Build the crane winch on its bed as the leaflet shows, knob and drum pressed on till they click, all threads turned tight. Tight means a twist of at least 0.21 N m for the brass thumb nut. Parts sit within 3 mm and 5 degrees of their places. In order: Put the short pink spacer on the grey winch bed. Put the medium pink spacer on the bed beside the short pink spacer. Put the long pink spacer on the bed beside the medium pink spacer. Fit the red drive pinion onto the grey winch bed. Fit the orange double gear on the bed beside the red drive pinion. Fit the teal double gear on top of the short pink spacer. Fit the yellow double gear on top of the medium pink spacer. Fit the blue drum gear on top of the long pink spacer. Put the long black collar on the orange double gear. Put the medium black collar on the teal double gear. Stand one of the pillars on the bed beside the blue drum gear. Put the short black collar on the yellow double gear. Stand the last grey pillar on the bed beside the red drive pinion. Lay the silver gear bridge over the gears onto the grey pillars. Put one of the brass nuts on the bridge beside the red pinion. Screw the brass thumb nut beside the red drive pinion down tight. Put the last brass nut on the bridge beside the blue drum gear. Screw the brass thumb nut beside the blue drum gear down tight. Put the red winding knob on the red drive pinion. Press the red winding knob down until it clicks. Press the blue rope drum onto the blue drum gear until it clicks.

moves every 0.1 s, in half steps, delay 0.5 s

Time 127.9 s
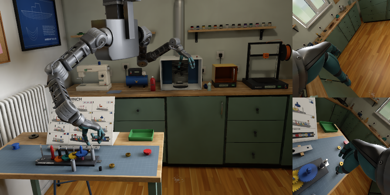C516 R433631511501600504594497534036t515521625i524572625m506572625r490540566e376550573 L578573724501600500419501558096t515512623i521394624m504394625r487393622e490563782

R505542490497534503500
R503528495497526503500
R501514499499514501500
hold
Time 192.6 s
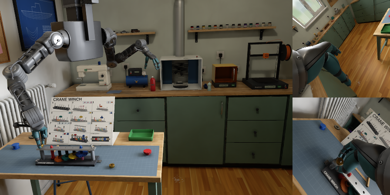C516 R355637532500600500475500597033t515523624i524570625m506571625r490540566e318549571 L509573730501600500419501558096t515512623i521394624m504394625r487393622e421562789

hold
R500500500500502500500t500504500i500496500m500495500
R500500500500504500500
R500500500500506500500t500504500i500495500m500495500
R500500500500512500500t500503500i500495500m500495500
R500500500500548500500t500503500
R500500500499588499500t501505499i499498499m500497498
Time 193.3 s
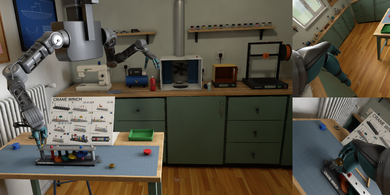C516 R355637532500600500475500597031t515523624i524570625m506570625r490540566e317549571 L509573730501600500419501558096t515512623i521394624m504394625r487393622e421562789

R497500500499608499500t502518494i498492497m500491495r500501498
R499500499499612499500t504529489i498487495m499486493r500500497
R500500500500612500500t505530488i498485495m499485493r500500497
R500500500499612499500t505530488r500500497
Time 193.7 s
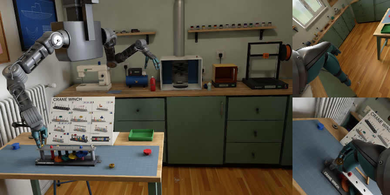C516 R355637532500600500492500600023t515527624i524565626m506565626r490540566e316550573 L509573730501600500419501558096t515512623i521394624m504394625r487393622e421562789

R501500501499612499500t504531487i497484494m500484493r500500497
R501500501499612499500t504529488i497485495m500485494r500500497
R501500501499612499500t503527490i497486496m500486495r500501497e455510597
R501500501499610499500t503525491i498487496m500487495r500501497
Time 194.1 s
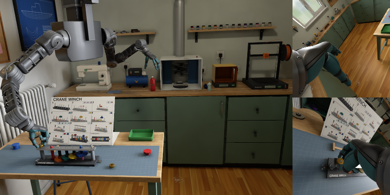C516 R355637532499600500567500574019t514530623i524563625m506564624r490540563e306552583 L509573730501600500419501558096t515512623i521394624m504394625r487393622e421563789

R500500500499602499500t503522492i498489496m500488495r500501497e489528599
R501500501499594499500t503519494i498490497m499490496r500501498e509544597
R501500501499590501500t503516495i498491497m499491496e528550591
R500500500499588501500t502515496i499492498m500491497r500501499
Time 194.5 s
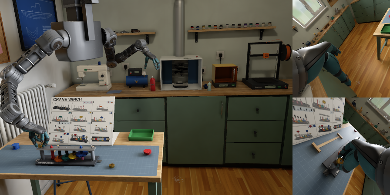C516 R354637532500600500600500500019t515530624i524563625m506564625r490541559e295555602 L509573730501600500419501558096t515512623i521394624m504394625r487393622e421563789

R501500499500584500500t502514496
R500498500500554500500m500492497
R500498500499520501500
R500500500
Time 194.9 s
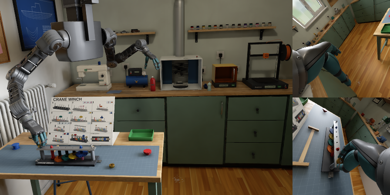C516 R354637532500600500575500434019t515530624i524564625m506564625r490542556e295562622 L509573730501600500419501558096t515512623i521394624m504394625r487393622e421563789

hold
Rt501511497i498494498m500494497
R500498500500496500500t500504499i499498499m500498499
R500500500500486500500t500499500i500501500m500501500
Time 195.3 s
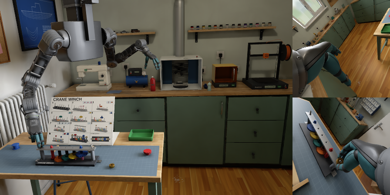C516 R354637532500600500543500410020t515529624i525564625m507564625r490543556e306572634 L509573730501600500419501558096t515512623i521394624m504394625r487393622e421563789

R500500500500458500500t500497500i501503500m500503500e446458455
R500500500503428500500t500495500i501505500m500505500e422428419
R497500500503412500500t500494500i500506500m500506500r500498504
R499500499501410499500t500497500i499504500m500504500r500497506e463438404
R500500500501408499500m500501500r500498507
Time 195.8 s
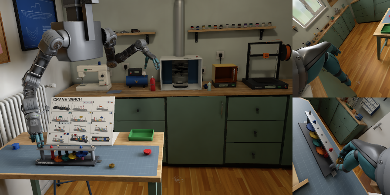C516 R354637532500600500545500411021t515528624i524564625m507565625r490543556e305571633 L509573730501600500419501558096t515512623i521394624m504394625r487393622e421563789

R503500500501400499500r500500506
R501498499500392500500r500500504
R500498497501388499500
R500500500503388500500r500500501
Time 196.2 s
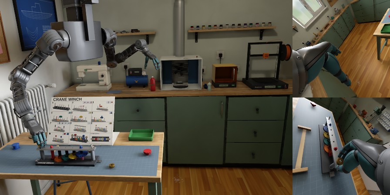C516 R354637532499600500584501445033t515523624i525570625m506571626r490541558e292556614 L509573730501600500419501558096t515512623i521394624m504394625r487393622e421563789

R499500499501388501500
R499498499501388501500
R499498499501388501500
R500500500501388501500
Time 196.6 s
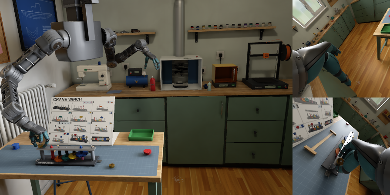C516 R355637532500600499596500528034t515522624i524571625m506571625r490540565e297553596 L509573730501600500419501558096t515512623i521394624m504394625r487393622e421563789

R500500500501388504500
R500500500501394504500
R500498500500432503500
R500500500
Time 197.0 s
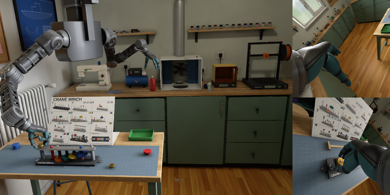C516 R355637532501600499545500590034t515522624i524571625m506571625r490540566e309550578 L509573730501600500419501558096t515512623i521394624m504394625r487393622e421563789

hold
R500500500500500500500
hold
R500500500t500504500i500495500m500495500
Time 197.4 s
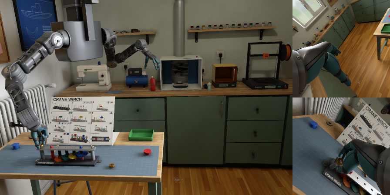C516 R355637532500600500476500597034t515522624i524571625m506571625r490540566e317549571 L509573730501600500419501558096t515512623i521394624m504394625r487393622e421563789

R503500500500502500500
R503500500500504500500t500504500i500495500m500494500
R500500500500506500500t500503500i500495500m500496500
R500500500500512500500t500503500m500499500
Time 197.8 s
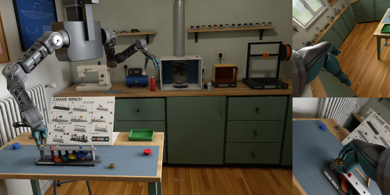C516 R355637532500600500475500597034t515522624i524571625m506571625r490540566e317549571 L509573730501600500419501558096t515512623i521394624m504394625r487393622e421563789

R500500500500548500500t500505499m500496498
R500502500500588500500t502518495i498492497m499490496r500500498
R497502500500608500500t504529489i497486495m499484493r500500497
R499500501499612499500t504529489i497486495r500500497
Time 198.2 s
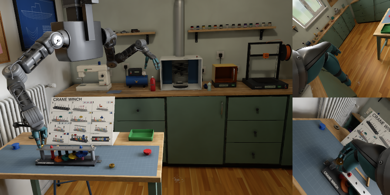C516 R355637532500600500477500597024t515526624i524565626m507565626r490540566e317549571 L509573730501600500419501558096t515512623i521394624m504394625r487393622e421563789

R500500500499612499500t504529489i498485495m500485494r500500497
R500500500499612499500t504528489r500500497
R500500500499612499500t504525491i498487496m499487495r500500497
R500500503499612499500t504522493i498489497m499489496r500501497e445510592
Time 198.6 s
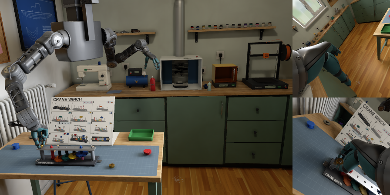C516 R355637532500600500531500595019t514529624i524563625m506563625r490540564e312550576 L509573730501600500419501558096t515512623i521394624m504394625r487393622e421563789

R500500503500612500500t503519494i498491497m499490496r500501497
R500502503500610500500t503516495i498492497m500491496
R501500501497602500500t503513496i498493497m500492497r500501498e493538606
R501500501497596500500t503512497i499493498m500493498e525566617
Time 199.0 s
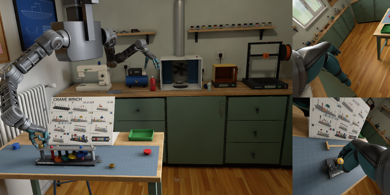C516 R355637532500600500587500550019t514529624i524563625m507563625r490540561e299553592 L509573730501600500419501558096t515512623i521394624m504394625r487393622e421563789

R503500503497594500500m500492497r500501499e546572612
R501500501497594500500t502517495i498490497m499490496r500501499
R501500501499582501500
R501500501500548500500
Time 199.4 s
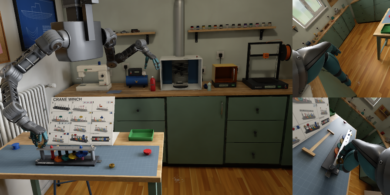C516 R354637532500600501596501471020t514529624i524564625m506564625r490541557e292556612 L509573730501600500419501558096t515512623i521394624m504394625r487393622e421563789

Rm500490496
hold
hold
R501500501500496503500t502511497i499493498m500493498
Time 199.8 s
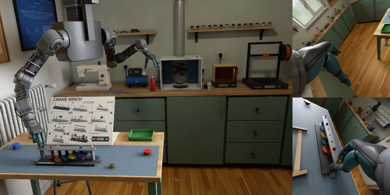C516 R354637532500600500549500413020t515529624i524564625m506564625r490543556e305571633 L509573730501600500419501558096t515512623i521394624m504394625r487393622e421563789

R501500501500486503500t500503500i500498500m500498500
R501500501500456500500t500498500i500502500m500501500
R501500501501428499500t500497500i500504500m500504500e421430421
R500500500503412500500t500495500i500506500m500507500r500500501e433428404
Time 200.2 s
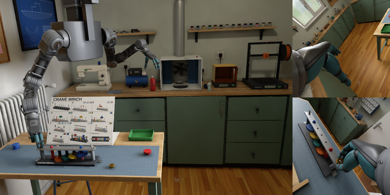C516 R354637532501600500543500410020t515529624i524564625m506564625r490543556e308573635 L509573730501600500419501558096t515512623i521394624m504394625r487393622e421563789

R501502501501408499500i500505500m500506499r500499505
R500500500501406499500i500502500
R500498497500398500500m501501500r500499505
R502498496501390499500m501499500r500499505
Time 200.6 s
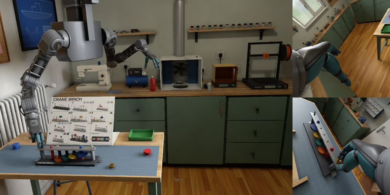C516 R354637532500600500562500421023t515527624i524566626m506565626r490543556e298565626 L509573730501600500419501558096t515512623i521394624m504394625r487393622e421563789

R503498497501388499500r500499505
R501498499501388499500r500499503
R500500500501388501500r500499502
R500500497501386501500
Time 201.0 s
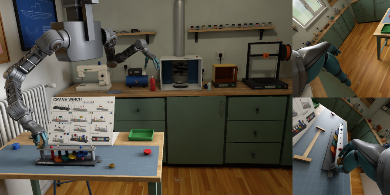C516 R354637533499600500598501478033t515523624i524571626m506572625r490542560e294555606 L509573730501600500419501558096t515512623i521394624m504394625r487393622e421563789

R500498497501386501500
R500498500501388501500
R500500500501388504500
R501500499500398503500
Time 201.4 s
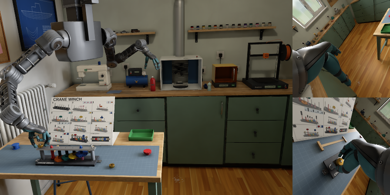C516 R355637532501600499582500557033t515523624i524571626m507571625r490541565e303552586 L509573730501600500419501558096t515512623i521394624m504394625r487393622e421563789

R503498500501438501500
R501498501501478501500
R500500500
hold
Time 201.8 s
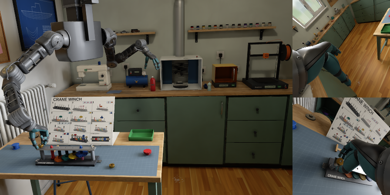C516 R355637532501600500513500599033t515523624i524571626m507571625r490540566e315550574 L509573730501600500419501558096t515512623i521394624m504394625r487393622e421563789

Rt500505500i500494500m500495500
R501500501500502500500
R500500500500504500500t500505500i500494500m500495500
R500500500500504500500t500501500m500496500
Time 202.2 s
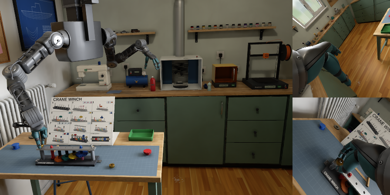C516 R355637532500600500475500597033t515523624i524571626m507571625r490540566e317549571 L509573730501600500419501558096t515512623i521394624m504394625r487393622e421563789

R500500500500514500500t501510497i499495498m500496498r500500499
R500502500500554500500t503523492i498489496m499490495r500500497
R500502500500592500500t504532487i498485494m499486493
R500500500500608500500i498484495m499486494r500500497
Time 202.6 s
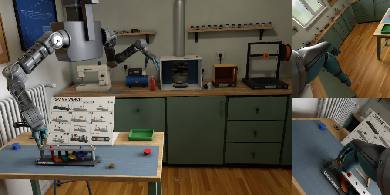C516 R355637532500600500476500597024t515527624i524565626m507566625r490540566e317550572 L509573730501600500419501558096t515512623i521394624m504394625r487393622e421563789

R501500501499612499500t504531487i497484494r500500497
R501500501499612499500m499485494r500500497
R501500501499612499500t505529489i497485495m500487495r500500497
R501500501499612499500t505526490i498486495m500488495r500501497
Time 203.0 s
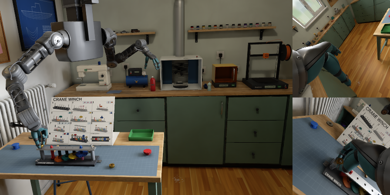C516 R355637532500600500513500599019t515529623i524563625m506564624r490540564e314551574 L509573730501600500419501558096t515512623i521394624m504394625r487393622e421563789

R501500501499612499500t504524491i498488496m500490496r500501497
R501500501500612500500t504522493i497490497m500491497
R501500501500608500500t504519494m500492497r500501498
R501500501497600500500t504518495i498491497m500492497e492526596
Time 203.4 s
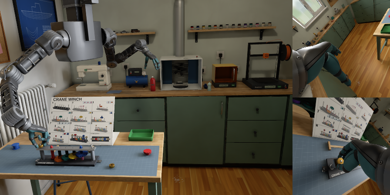C516 R355637532500600500588500548019t514530624i524563625m506564624r490540560e302553588 L509573730501600500419501558096t515512623i521394624m504394625r487393622e421563789

R501500501497594500500t503516495m500493497r500501499e510540593
R503502500499590499500r500501499
R503500500500588500500i498491497e560568591
R503500500499580501500t503517495i498490497m500492497
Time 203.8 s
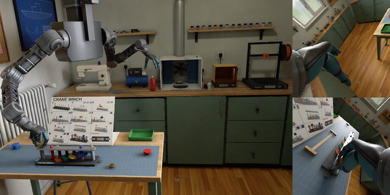C516 R354637532500600501598500478020t514529624i524563625m506564625r490541557e293556608 L509573730501600500419501558096t515512623i521394624m504394625r487393622e421563789

R503500500499550501500t503520493i498488496m500490496
Rt504521493
Rm499489496
hold
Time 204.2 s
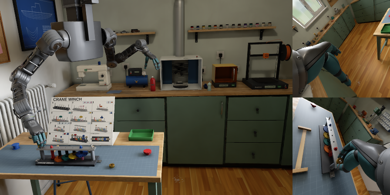C516 R354637532500600501562500422020t515530624i524564625m506565625r490543555e299566628 L509573730501600500419501558096t515512623i521394624m504394625r487393622e421563789

R500500500500500500500
Rt504520494m500491497
R500500500500498500500t502510498i499495499m500496499
R500500500500494500500t499500500i500501500m500501500
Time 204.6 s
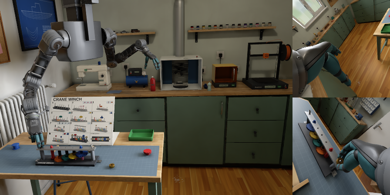C516 R355637532500600500543500410019t514529624i525563625m506564625r490543555e307573635 L509573730501600500419501558096t515512623i521394624m504394625r487393622e421563789

R500500500500470500500t500498500i500502500m500502500
R500500500501438501500t500496500i500504500m500504500
R499500499501416501500t501495500i500506500m500505500r500499503e420418402
R499500499501410499500i499505500r500498506
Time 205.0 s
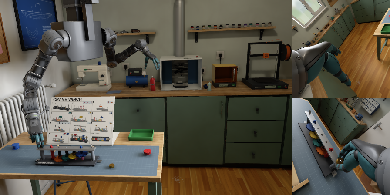C516 R355637532500600500544500410020t514529624i525563625m506564625r490543555e307572635 L509573730501600500419501558096t515512623i521394624m504394625r487393622e421563789

R501500501501410499500r500498508e482458414
R500500500501404499500m501500500
R503500500501396499500m501500500r500500504
R502498496501390499500
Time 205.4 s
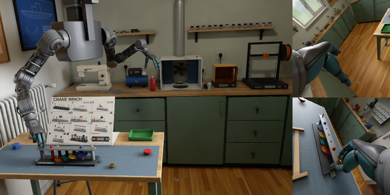C516 R354637532499600500575501434029t514525624i525568625m506569625r490542556e295561622 L509573730501600500419501558096t515512623i521394624m504394625r487393622e421563789

R500498497503388500500r500500502
R501498499501386501500
R500498500501386501500
R499498499501388501500
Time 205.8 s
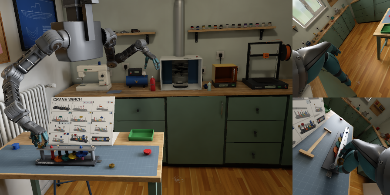C516 R355637532500600499600500509033t515523624i524571625m506571625r490540565e294555603 L509573730501600500419501558096t515512623i521394624m504394625r487393622e421563789

R499500499501388501500
R500500500501388501500
R500500500501388501500
R500498500500416503500
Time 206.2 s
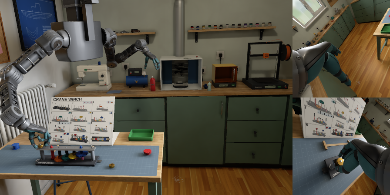C516 R355637532500600499560500580033t515522624i524571625m507571625r490540566e305552583 L509573730501600500419501558096t515512623i521394624m504394625r487393622e421563789

R500498500500460503500
hold
hold
hold
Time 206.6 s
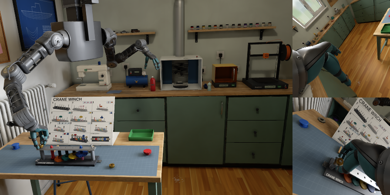C516 R355637532501600500492500600033t515522624i524571625m507571625r490540566e316550573 L509573730501600500419501558096t515512623i521394624m504394625r487393622e421563789

hold
R501500499500502500500t500505500i500496500m500495500
R501500499500504500500
R500500500500506500500i500496500m500495500
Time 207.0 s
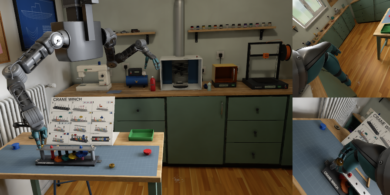C516 R355637532500600500475500597033t515522624i524571625m507571625r490540566e317549571 L509573730501600500419501558096t515512623i521394624m504394625r487393622e421563789

R499500501500512500500t500504500i500495500m500496500
R500500500500548500500m500499500
R500502500500588500500t501506498i500498499m500497498
R499502501500608500500t503519494i498492497m499490496r500500497
R499502501499612499500t505530488i498487495m499485493
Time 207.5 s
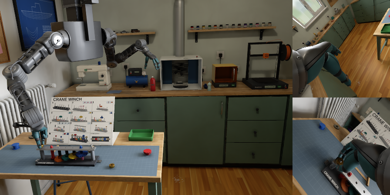C516 R355637532500600500477500597025t515527624i524567625m507566625r490540566e317549571 L509573730501600500419501558096t515512623i521394624m504394625r487393622e421563789

R499500501499612499500t505532487i498485495m499485493r500500497
R500500503499612499500t505532487i498484495m499485494r500500497
R500500503500612500500e440510586
R500500503499612499500t506530487i497485495m500487494r500500497
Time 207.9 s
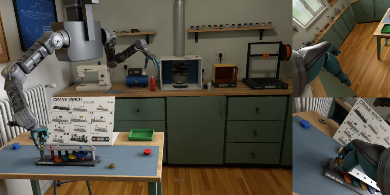C516 R355637532500600500541500591021t514529624i524565625m506564625r490540564e312551576 L509573730501600500419501558096t515512623i521394624m504394625r487393622e421563789

R501500504499612499500t506527489i497487495m500489495r500500497
R501500504499612499500t506524491i497489496m500490496
R501500504499604499500t506522493i498489497m500491497r500501497e491534607
R504500504499598499500t505520494i498489497m501492497e523560616
